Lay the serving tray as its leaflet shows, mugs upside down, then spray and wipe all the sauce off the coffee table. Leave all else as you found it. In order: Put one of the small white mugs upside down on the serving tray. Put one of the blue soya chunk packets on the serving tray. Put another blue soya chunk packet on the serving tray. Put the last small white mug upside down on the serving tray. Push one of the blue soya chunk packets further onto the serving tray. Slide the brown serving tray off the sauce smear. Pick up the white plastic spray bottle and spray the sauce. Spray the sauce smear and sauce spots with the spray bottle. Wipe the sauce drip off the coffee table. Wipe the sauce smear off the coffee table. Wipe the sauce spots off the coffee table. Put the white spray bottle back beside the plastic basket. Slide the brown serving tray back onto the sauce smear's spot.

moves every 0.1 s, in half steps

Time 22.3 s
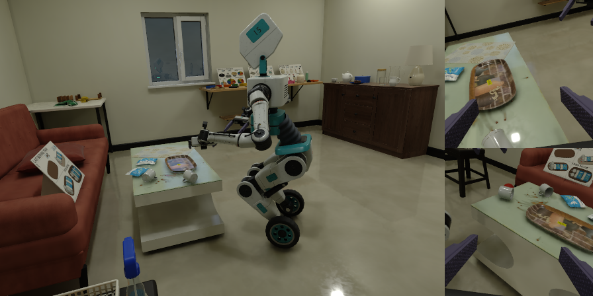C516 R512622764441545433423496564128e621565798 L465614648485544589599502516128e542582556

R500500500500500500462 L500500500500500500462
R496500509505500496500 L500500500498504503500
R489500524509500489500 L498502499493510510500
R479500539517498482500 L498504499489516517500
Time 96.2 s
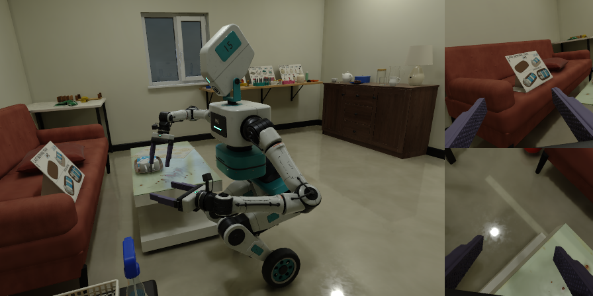C516 R406627608481594472415499553110e450572695 L439609487414500552552500586102e569615469

B508500515
L500500500 B514500526
R499500497 L501500498 B520501536
B526501546
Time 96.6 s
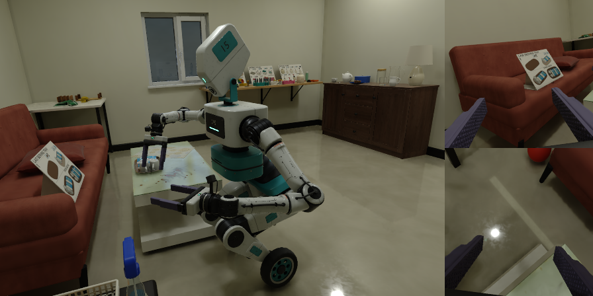C516 R398627594484594470411500546110e436572687 L441608476410500544544500590102e572615470

R499500497 B531502554
B535502562
L501500498 B538502568
B541502573
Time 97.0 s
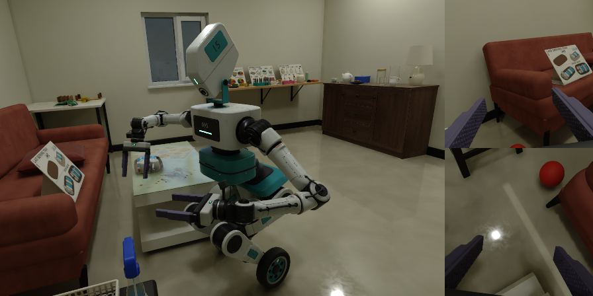C516 R386627566489594468405500530110e405572662 L448608457404500528528500596102e578615474

B543503576
B544504578
B544504578
B543503577
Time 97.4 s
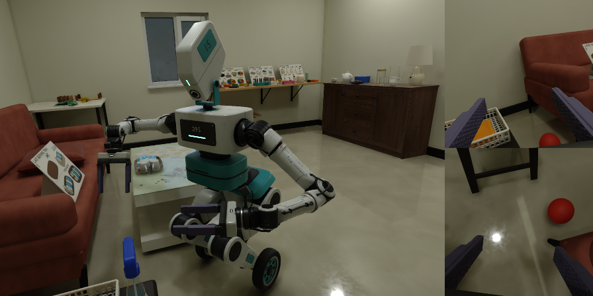C516 R375627519498594466400500504110e372572621 L464609430400500502502500600102e585615479

B542503575
B539503571
B536502565
B533501558
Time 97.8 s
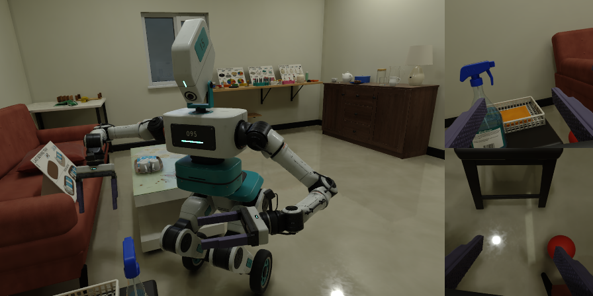C516 R376627485505594467401500485110e351572578 L480609414401500483483500599102e590615486

L499500502 B529501551
B523501542
B517501532
B512500521
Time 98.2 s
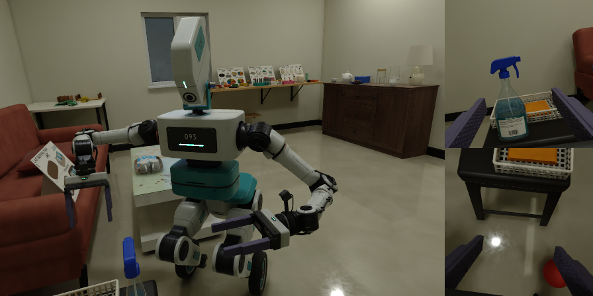C516 R381627459509594468404500472110e343572551 L493609404405500470470500595102e592615491

R499500502 L498500499 B506500511
R499500502498500499500
hold
hold
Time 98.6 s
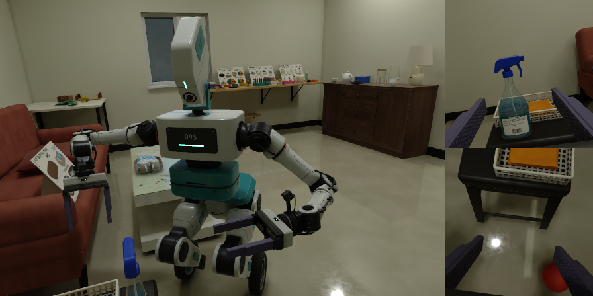C516 R381627458510594467404500471110e343572548 L494609403405500469469500595102e592615491

R500500500
hold
hold
L474500488500500500513
L447500475
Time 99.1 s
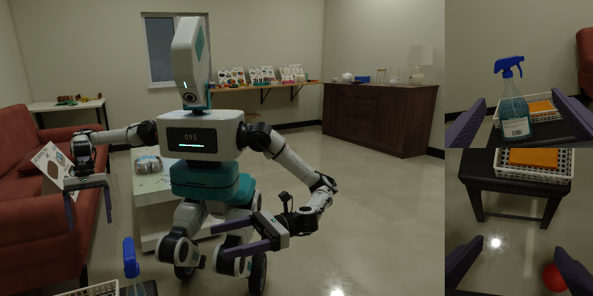C516 R381627458510594467404500471110e343572548 L490609402405500469469500595102e592616489

L425500462500498500500
L412500456
L404500453500496500500
L407500452
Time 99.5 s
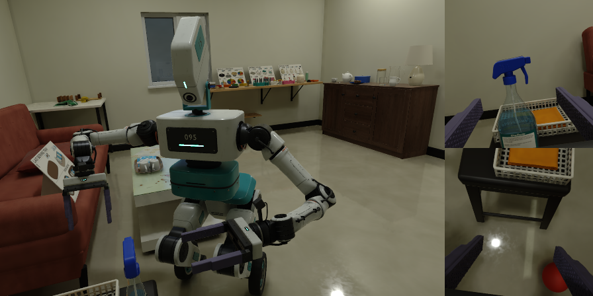C516 R381627458510594467404500471110e343572548 L471609392405500467467500595115e584618474

L425500462
L444500472500498500500
L468502486
hold
